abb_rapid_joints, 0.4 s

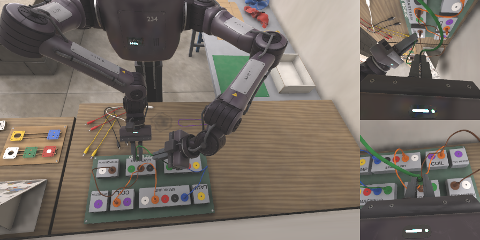R joints 115 8 -129 113 -59 -36 13, 535 -43 1027, 73 -1 -68, -1 -100 0, 12. L joints 101 36 -103 81 -49 42 55, 566 32 1122, -8 -70 -71, 99 -12 0, 2. Torso joints 809. Base. Camera 769 37 1722, -49 12 -87, 9 99 9
T_ROB_R: MoveAbsJ [114.8,8.1,-129.0,112.9,-58.8,-36.1,12.9], vmax, fine, tool0;
T_ROB_R: g_MoveTo 11.5;
T_ROB_L: MoveAbsJ [101.2,35.7,-103.3,81.3,-48.8,41.8,55.1], vmax, fine, tool0;
T_ROB_L: g_MoveTo 1.9;
Set_torso [809.4];
Set_base [0.0,0.0,0.0];

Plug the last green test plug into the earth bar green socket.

T_ROB_R: MoveAbsJ [107.8,17.1,-129.7,112.6,-53.9,-45.3,1.9], vmax, fine, tool0;
T_ROB_R: g_MoveTo 0.0;
T_ROB_L: MoveAbsJ [89.2,35.9,-103.4,79.1,-39.1,29.9,58.3], vmax, fine, tool0;
T_ROB_L: g_MoveTo 0.0;
Set_torso [808.3];
Set_base [-0.1,0.0,0.0];
